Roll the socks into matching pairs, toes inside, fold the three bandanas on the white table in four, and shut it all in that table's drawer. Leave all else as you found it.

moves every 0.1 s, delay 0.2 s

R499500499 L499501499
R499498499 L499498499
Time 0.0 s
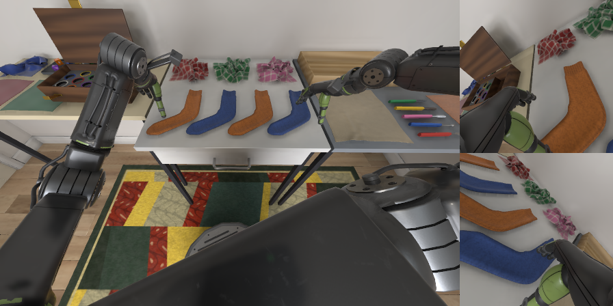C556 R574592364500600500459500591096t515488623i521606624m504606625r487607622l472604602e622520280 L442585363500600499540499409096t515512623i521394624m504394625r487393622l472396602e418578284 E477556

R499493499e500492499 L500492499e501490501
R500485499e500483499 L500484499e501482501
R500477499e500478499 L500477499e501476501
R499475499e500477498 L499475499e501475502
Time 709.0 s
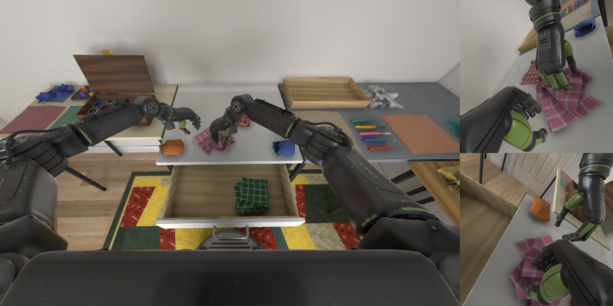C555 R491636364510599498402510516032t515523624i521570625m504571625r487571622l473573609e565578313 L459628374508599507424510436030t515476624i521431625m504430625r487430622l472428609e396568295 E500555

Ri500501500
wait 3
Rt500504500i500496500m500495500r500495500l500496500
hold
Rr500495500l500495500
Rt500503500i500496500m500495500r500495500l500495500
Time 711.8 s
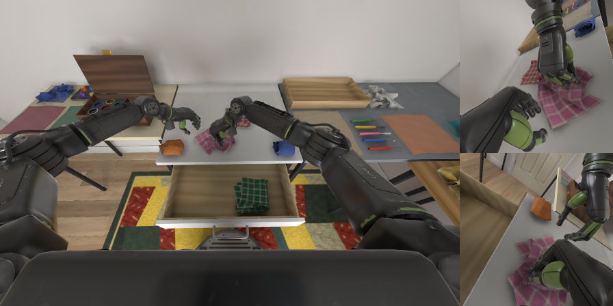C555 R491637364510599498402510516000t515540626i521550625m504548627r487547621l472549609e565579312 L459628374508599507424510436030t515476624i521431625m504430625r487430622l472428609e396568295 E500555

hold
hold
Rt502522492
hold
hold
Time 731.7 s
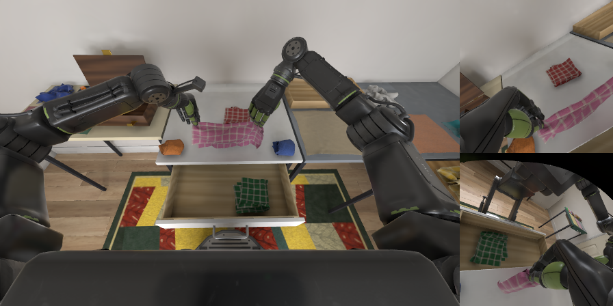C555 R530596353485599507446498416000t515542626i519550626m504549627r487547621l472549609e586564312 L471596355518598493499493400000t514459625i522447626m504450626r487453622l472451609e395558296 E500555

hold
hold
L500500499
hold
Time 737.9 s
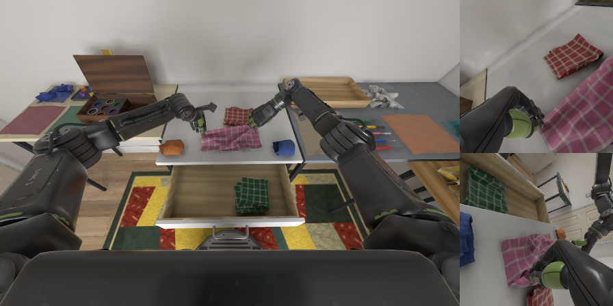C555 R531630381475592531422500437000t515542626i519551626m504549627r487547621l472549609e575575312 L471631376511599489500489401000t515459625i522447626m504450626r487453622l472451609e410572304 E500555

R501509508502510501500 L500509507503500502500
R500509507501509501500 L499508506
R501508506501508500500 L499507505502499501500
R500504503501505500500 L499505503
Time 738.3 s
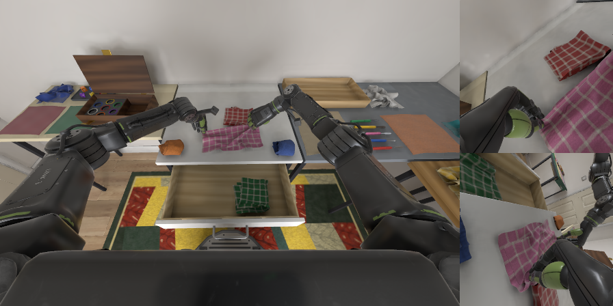C555 R531635386478590537413500450000t515542626i519551626m504550627r487547621l472549609e574577311 L471636381508599493500493400000t515459625i522447626m504450626r487453622l472451609e413574305 E500555

R501501500
hold
hold
R498500499501500500500t502518493i501488495m501494496r500501501l499502501 L499500499502500501500t502483493i498509496m501505497r500498500l500498500
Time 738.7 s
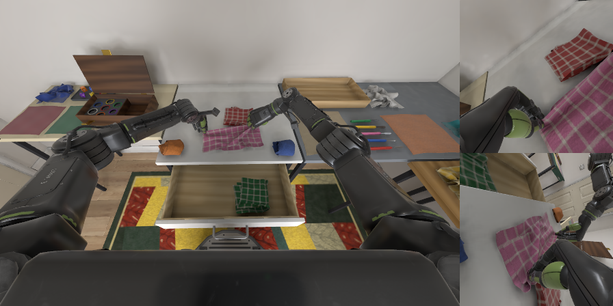C555 R530637388481590539410499457000t515542626i519551626m504550627r487547621l472549609e574579311 L471638382507600494500494400000t515459625i522447626m504450626r487453622l472451609e415575305 E500555

R495500500t501505497i502499499m500504498r500509501l498507501e497495503 L500500499503500502500t501495497i499500499m500496499r500489501l499491501e501496502
R495499500t500490499i501512500m500511500r500516501l499517501 L500501500502499502500t500510499i499490499m500489500r500486500l499485501
Rt500484499i500517500m500514499r500517500l500519500 Lt500515500i500485501m500485500r500486500l500484500
R500500499t500483500i500513500m500512499l503509499 L500501501t500517500i500486499m500487499r501492499
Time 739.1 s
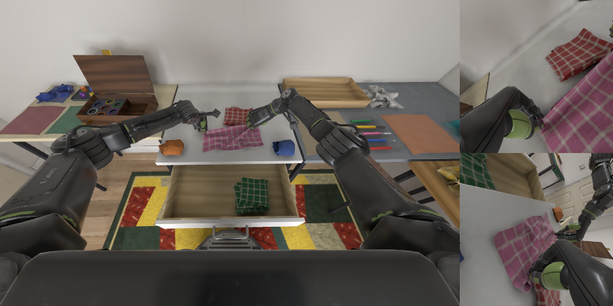C555 R529637388481590540410500457000t515543625i521552626m504552626r487552622l471553610e574578311 L471638383505600497501497400000t515459624i521445626m504447626r487448622l472446610e414575305 E500555

R502499499501501500500t500490500i500508500m500508499r500507499l501506499 L500500501t500509500i500493499m500492499r500492499l501494499
R502497499500502500500 L501498501i500499499m500497500l501496499
R502496499500503500500 L501496501r500496500
R501493499500503500500l500501500 L500493501
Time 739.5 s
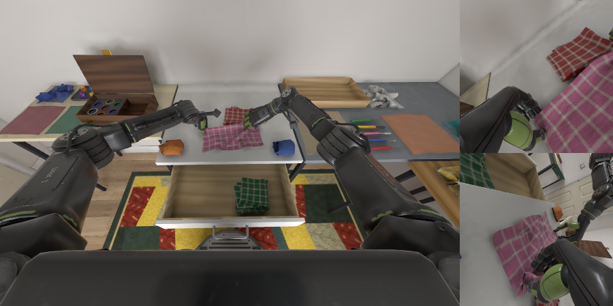C555 R530636389482590540409500458025t515526624i521567626m504566625r487567621l473568609e574578311 L471638383505600497501497400027t515474624i521432625m504433625r488435621l472432609e415574305 E500555

R501490497 L500490499
R501486495500503500500 L500485497
R500482493500505500500 L500482496
R499478489500507500500 L500477494
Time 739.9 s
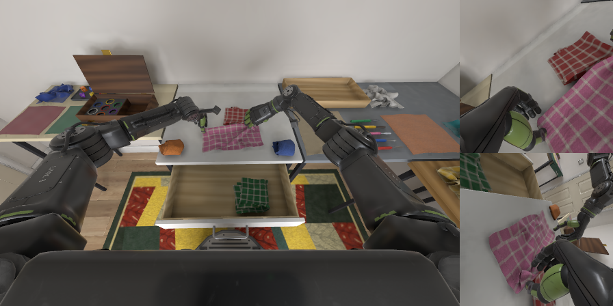C555 R530633388483590541408500461027t515526624i521568626m504567625r487568621l472570609e578577310 L471634384505600497501497400027t515474624i521432625m504432625r488432621l473430609e415573306 E500555

R497476487500507500500 L500475493
R497485490500505500500 L500483495
hold
L500501499
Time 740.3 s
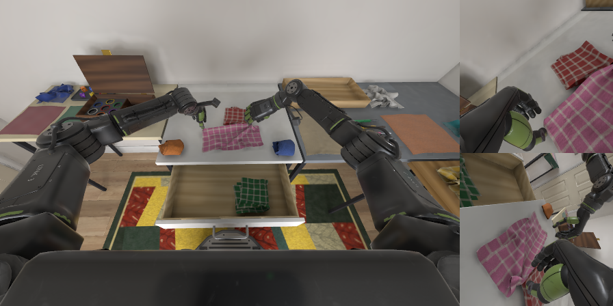C555 R529623384487590542404500471027t515526624i521568626m504567625r487568621l473570609e588577307 L471624382505600498501498400027t515474624i521432625m504432625r488432621l473430609e412569306 E500555

hold
R500500499
hold
R500499498
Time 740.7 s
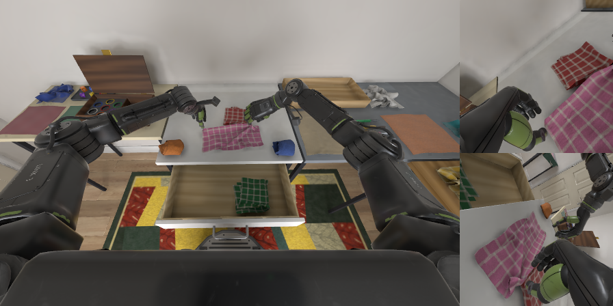C555 R529623384488590542404500471027t515526624i521568626m504567625r487568621l473570609e589577306 L471624382505600497501497400027t515474624i521432625m504432625r488432621l473430609e412569306 E500555

hold
hold
hold
R498500495t500495500i500505500m500505500r500505500l500505500 L499500500500504500500t500504500i500495500m500495500r500495500l500495500
R496500491499501500500 L498500500500508500500
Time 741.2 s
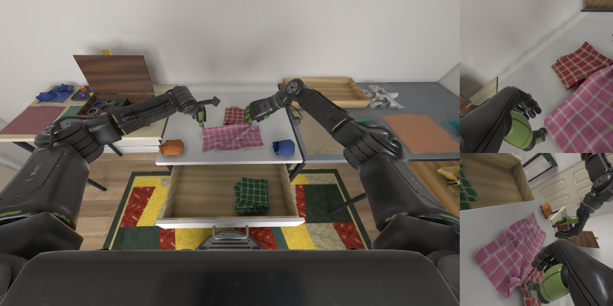C555 R529623384488590542404500471027t515526624i521568626m504567625r487568621l473570609e590577306 L471624382505600497501497400027t515474624i521432625m504432625r488432621l473430609e412569306 E500555

R495501490498502499500t500496500 L496500500501509500500t500504500i500496500
R494501490497502499500 L497501501501510500500
R493500490497502500500 L497501501500511500500
R493501489497502500500 L496501501500511500500e496495499
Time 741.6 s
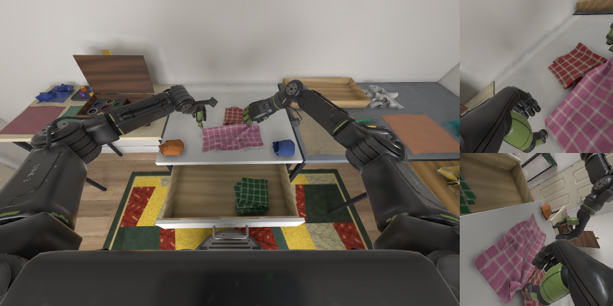C555 R528623382489590541404500473036t515522624i521572626m504572625r487573621l473574609e591577305 L470624382505600497492497400035t515478624i521428625m504428626r488428621l473426609e410568305 E500555

R492501489498502499500 L497500500501511499500
R491501488497502499500e501496501 L498500500501512499500
R490500488497502499500 L498500500501514500500
R489500489497503499500 L498501501501515500500
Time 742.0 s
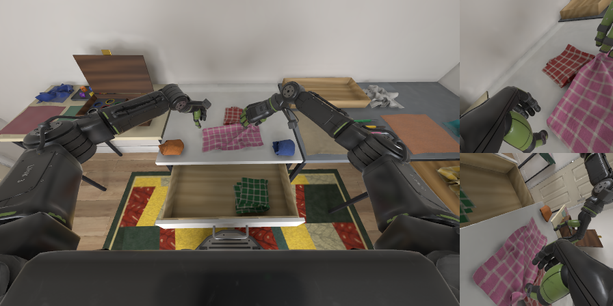C555 R525623377491592538403500476036t515521624i521573626m504572625r487573621l473575609e592577305 L469624383505600497476498403036t515478624i521428625m504427626r488427621l473425609e408567304 E500555

R487501488496503500500 L498501500501516499500
R485501488496502500500 L499501500501516499500
R484501488496502499500 L499501500501517500500
R484501489497502499500 L501501499500518500500
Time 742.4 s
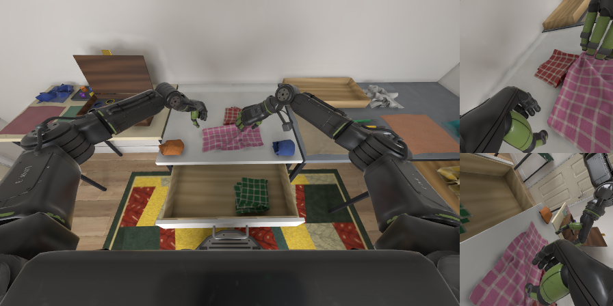C555 R520623372493594533402500480036t515521624i521573626m504572625r487573621l473575609e592576305 L468624383505600497455499411036t515478624i521428625m504427626r488427621l473425609e407568304 E500555

R483502489497502500500 L502502499500518500500
R481503488496502500500 L503503499500518500500
R479503489496502499500 L504504498500519500500
R479503490497502499500 L505504498500518500500
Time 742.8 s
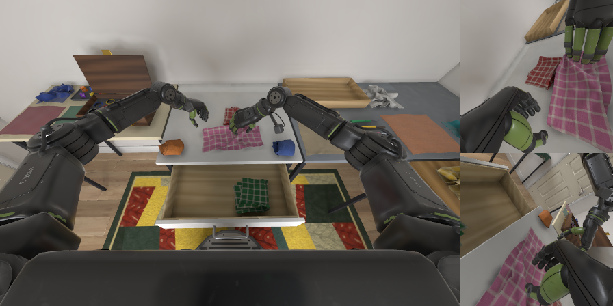C555 R513624368495596528402500483036t515521624i521573626m504572625r487573621l473575609e590577306 L468625384504600496433500425036t515479624i521428625m504427626r488427621l473425609e410569304 E500555

R478504491497501500500 L506505499500518500500
R478505492497501500500 L506505499500517500500
R479506494497501499500e483498507 L506505498500516500500
R479505496497501499500e482497507 L505505498500515500500
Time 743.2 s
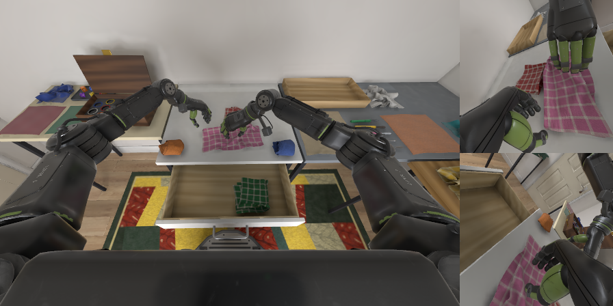C555 R504625363496597523401500485036t515521624i521573626m504572625r487573621l473575609e585578308 L470626383503600494416500446036t515479624i521428625m504427626r488427621l473425609e416571307 E500555

R478505497498501500500e481500506 L505505498500513500500
R479507498498501500500e480501505 L505505498500511500500
R480507498 L505506498500509500500
R480507498499500500500 L505506498500508500500
